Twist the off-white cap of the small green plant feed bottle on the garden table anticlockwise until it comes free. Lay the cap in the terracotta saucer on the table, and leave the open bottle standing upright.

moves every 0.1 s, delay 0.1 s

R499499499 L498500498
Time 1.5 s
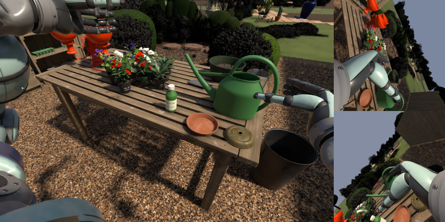C539 R568542328454512588589498546096t515488623i521606624m504606625r487607622e614587230 L472506352588503548546467417096t515512623i521394624m504394625r487393622e393561314

R499501499 L498502498
R499508499e500509500 L499508499e500508501
R499517499e500518500 L499516499e500515501
R499524499e500524499 L499523498e500523500
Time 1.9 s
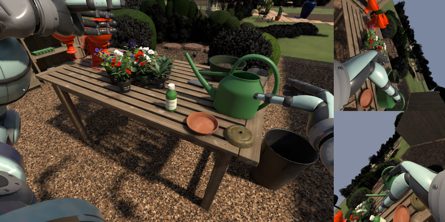C539 R568543328454513588589498546096t515488623i521606624m504606625r487607622e614586229 L473507353588503548546467417096t515512623i521394624m504394625r487393622e393560314

R499524499e499524498 L498524498e502526500
R499521499e499522499 L498522498e502523500
R499519498e500520500 L498519498e500520500
R499518498e500520500 L499518498e500518501
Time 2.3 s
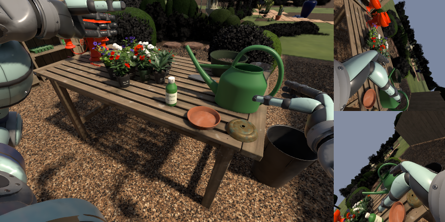C539 R568544328454513588589498546096t515488623i521606624m504606625r487607622e614588229 L472508353588503548546467417096t515512623i521394624m504394625r487393622e394563314

R499517499e500519501 L499518499e499517501
R499512500e501516504 L499513499e497511501
Re501508504 Le497503501
hold
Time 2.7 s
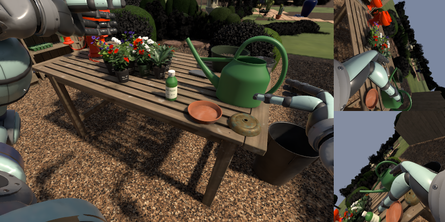C539 R568542329454513588589498546096t515488623i521606624m504606625r487607622e614587230 L473506353588503547546467417096t515512623i521394624m504394625r487393622e393561314

hold
R499500498
hold
R499501500t500502501i500498501m500498500r500498500 L499501500500500501500t500498501i500502501m500502500r500502500
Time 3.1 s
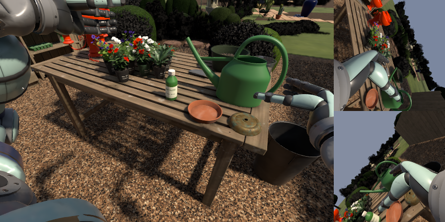C539 R568542328454513588589498546096t515488623i521606624m504606625r487607622e614587230 L473506353588503547546467417096t515512623i521394624m504394625r487393622e393561314

R496502502t500505501i500495501m500494500r500495500 L501503505501501504500t500495501i500505501m500506500r500506500
R492505505500499500500t500508501i500492501m500491500r500492500 L503507510503501507500t500492501i500508501m500509500r500509500
R490507509501498500500t500507501m500490500r500490500 L505511516504502511500t500490501i500510500m500510500r500510500
R488509512t500506500i500495500m500495500r500495500 L508514521504502515500t500490500i500510500m500510500r500510500
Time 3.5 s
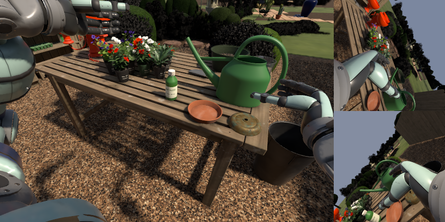C539 R565545332453512587588498548085t515496625i521597625m504596625r488597622e612589231 L475510359588513546547477415082t515502625i521405625m504404625r488404622e392561313

R486511514500498500500t500503500i500498500m500500501r500496500 L509516523504502517500t500489500i500510500m500511500r500510500
R483512515501498500500t500508501i500496501m500498500e489506510 L508516523505502517500t500489500i500510500m500511500r500511500
R482513516501498500500t500501500i500499500m500498500 L508517523505503517500t500496500i500503500m500501500r500507500
R482514517501497500500t500504500i500498500m500500499 L508517523505503517500t500486500i500509500m500504500r500505500
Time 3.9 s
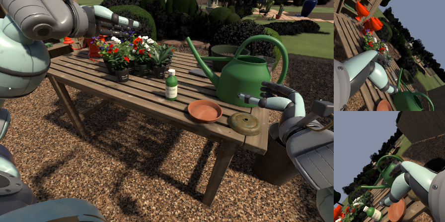C539 R558550339450511586586497550078t515502625i521594626m504594625r488594622e607592235 L480518369584532544547496412063t515491625i521415625m504413625r488415622e389555312

R481514518t500511500i500494500m500499500 L508516522505503517500t500499500i500502500r500501500
R481515518500498500500t500499500i500499500 L509516522505503517500t500499500m500502500r500501500
R481515518500497501500e487504511 L510516521505504517500i500499500m500502500
R481515519501497501500e488503510 L511516520505504517500
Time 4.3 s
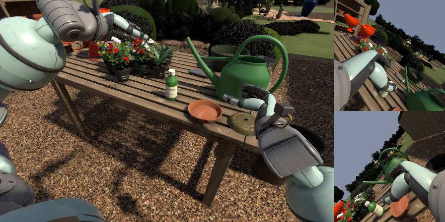C539 R552556346447511584585498553074t515503625i521592626m504594625r488594622e600595240 L485524378577548542542512410057t515488625i521418625m504416625r488417622e391551315

R481514518501497500500 L512516519505504517500
R481514518501497500500i500501500 L511515518505504517500
R482514518501498500500 L511515518506504517500
R482514518501498500500 L511515517506504516500e521507515
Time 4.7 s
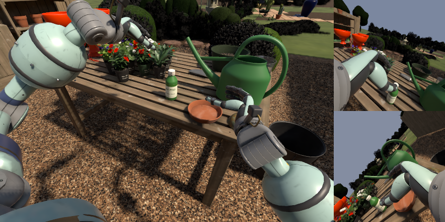C539 R543563356444509582582497557077t515501625i521593626m504594625r488594622e593598244 L491533387563565543529531410056t515489625i521418625m504417625r488417622e398554321

R481515518500498500500 L511515517505505516500
R482515518500497500500e486500512 L511514516506505516500
R482515517501497500500e486499511 L512515516506504517500
R483515517501498500500e485499511 L512515516506504517500
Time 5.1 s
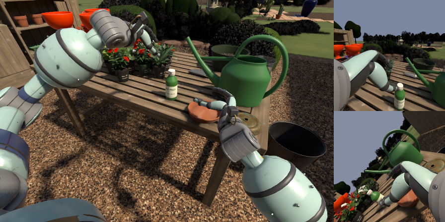C539 R536569363441509580580497560078t515501625i521593626m504594625r488594622e587599248 L495539394551574544516543411056t515489625i521418625m504417625r488417622e404555325

R483517517501498501500 L512514515506505516500
R484517517501498500500 L511515514506505516500
R485516515500498500500 L511515514506504517500
R487514512500498500500 L511514514506504516500
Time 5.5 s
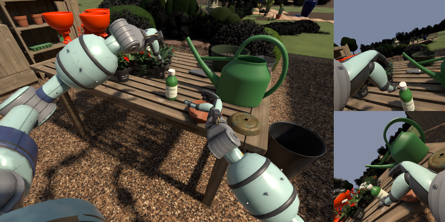C539 R529577371438508578578496562078t515501625i521593626m504594625r488594622e579600251 L500546401535581548498552415056t515489625i521418625m504417625r488417622e411557328

R490513510500498500500 L511513512506504515500
R492511508 L509512510506504513500
R493508506501499500500e492497507 L508509508505503510500
R495506504 L505506505503502507500
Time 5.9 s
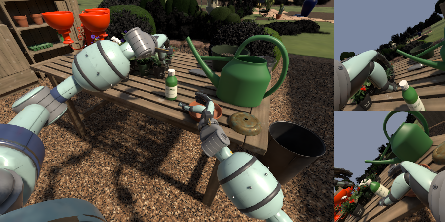C539 R525582375436507577577496564078t515501625i521593626m504594625r488594622e574601252 L504552406520582554481557420056t515489625i521418625m504417625r488417622e416558331

R497502502500500500500 L502503502
hold
L499499499500500500500
R500499498
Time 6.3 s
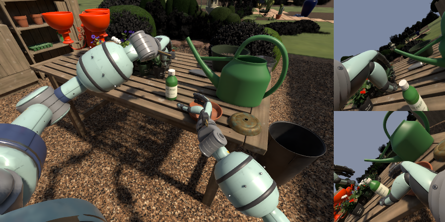C539 R525583376436507577577496564078t515501625i521593626m504594625r488594622e574601253 L505552407519582554479557421056t515489625i521418625m504417625r488417622e416558331

hold
hold
hold
R499498498 L498498498
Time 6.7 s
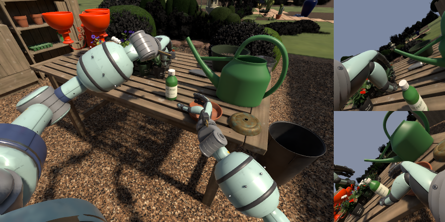C539 R525583376437507577577496564078t515501625i521593626m504594625r488594622e574601253 L505552407519582554479557421056t515489625i521418625m504417625r488417622e417558331

L498498497
hold
hold
hold
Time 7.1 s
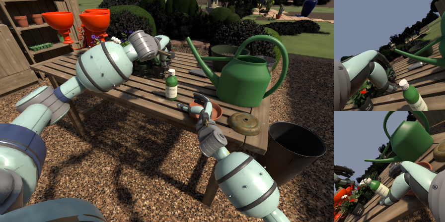C539 R525583376437507577577496564078t515501625i521593626m504594625r488594622e574601253 L505552406519582554479557421056t515489625i521418625m504417625r488417622e416558331

L501500501498504502500
L502501504496509504500
L503502507494513506500
L504503507493515507500
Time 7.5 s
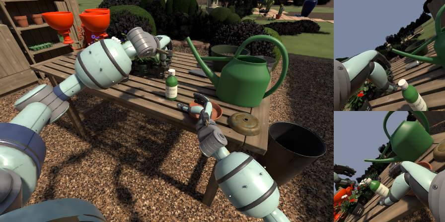C539 R525583376437507577577496564078t515501625i521593626m504594625r488594622e574601253 L506553408520586547467551421056t515489625i521418625m504417625r488417622e416556332

L504503507493516507500
L504504507493516507500
L504504506493515507500
L504505506493515507500e520491509
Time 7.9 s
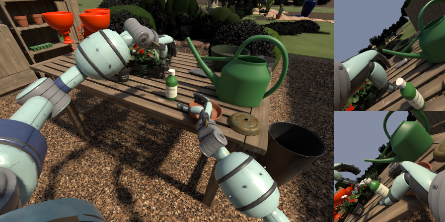C539 R525583376437507577577496564078t515501625i521593626m504594625r488594622e574601253 L508556411519593533443538427056t515489625i521418625m504417625r488417622e419552334

L503507505493516507500
L502507504493516507500
L502509502493516507500
L502509501493515508500
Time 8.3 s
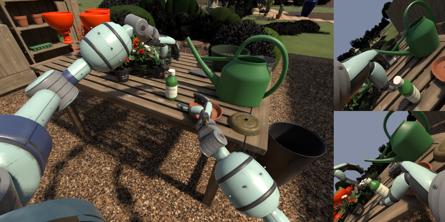C539 R525583376437507577577496564078t515501625i521593626m504594625r488594622e574601253 L510561413514598517422521441056t515489625i521418625m504417625r488417622e426548337

L501509501493515508500
L500509500493516508500
L500509499494516507500
L500509499494514507500
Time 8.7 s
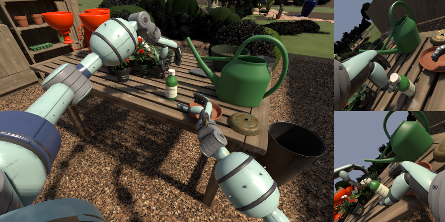C539 R525583376437507577577496564078t515501625i521593626m504594625r488594622e574601253 L510565413505600504408506460056t515489625i521418625m504417625r488417622e436545339

L499510498495510505500
L499510497497507503500
L499507497
L499502497500501501500
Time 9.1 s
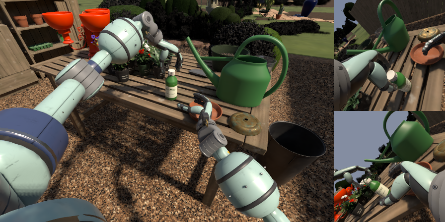C539 R525583376437507577577496564078t515501625i521593626m504594625r488594622e574601253 L510569413501600500405501468056t515489625i521418625m504417625r488417622e442543340

hold
Lt500499500i500502500m500502500r500502500
Lt500495500i500505500m500505500r500505500
Lt500492500i500508500m500508500r500508500
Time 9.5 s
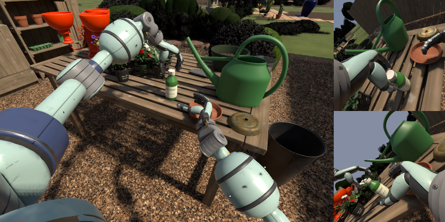C539 R525583376437507577577496564078t515501625i521593626m504594625r488594622e574601253 L510569413500600500405500469053t515487625i521420625m504419625r488419622e443543340

Lt500490500i500510500m500510500r500510500
Lt500489500i500511500m500511500r500511500
Lt500489500m500511500r500511500
Lt500496500i500506500m500505500r500505500
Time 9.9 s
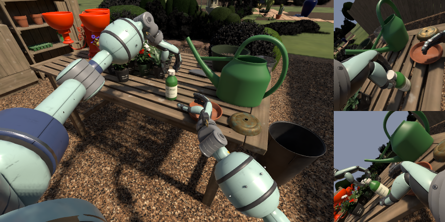C539 R525583376437507577577496564078t515501625i521593626m504594625r488594622e574601253 L510569413500600500405500469028t515475625i521432626m504432626r488432622e443543340

Li500502500m500501500r500504500
Lt500491497i500506498m500502498r500504500
Lt501481494i500510497m500505498
Lt502478493i499512496m500506498
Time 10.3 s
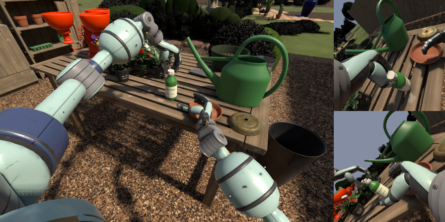C539 R525583376437507577577496564078t515501625i521593626m504594625r488594622e574601253 L510569413500600500405500469025t515473624i521433625m504433625r488438622e443543340

Lt502479493i499513496m500507498
Lt502479493i499514496
hold
Lt502480494
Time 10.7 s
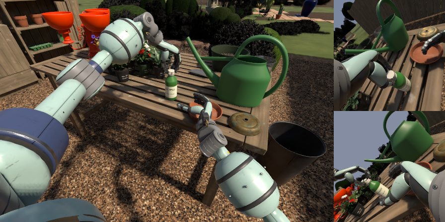C539 R525583376437507577577496564078t515501625i521593626m504594625r488594622e574601253 L510569413500600500405500469024t515472624i521433625m504433625r488438622e443543340

L499498497
L499493497500501500500t502482494i499513496
L500488495500504500500
L501484490500508499500t502484495i499512496
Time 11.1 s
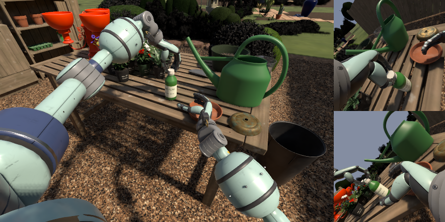C539 R525583376437507577577496564078t515501625i521593626m504594625r488594622e574601252 L510567413500600500404500471024t515472624i521433625m504433625r488438622e444541340

L501483484501511499500i500511497m501506498
L502486478500514500500
L503490474500516500500t501482495i500511497
L504495471500516500500i499512497
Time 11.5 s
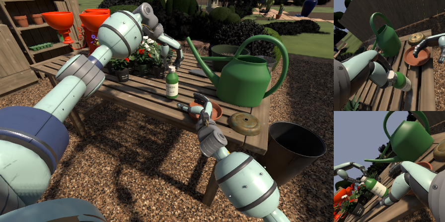C539 R525583376437507577577496564078t515501625i521593626m504594625r488594622e574601253 L511562405500600500400500491024t515473624i522433625m504433625r488438622e443541341

L503499471500516500500
L503502471500516500500
L503505473500516500500e508504501
L503510478499514500500e510504501
